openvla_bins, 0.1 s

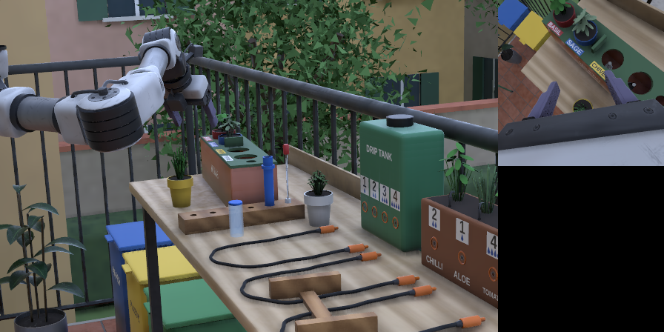R -118 -101 1827, 25 62 74, 93 4 -35, 76. Base. Camera 467, -5 -98 -21

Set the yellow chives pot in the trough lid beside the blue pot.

119 134 118 126 133 129 177 128 128 128
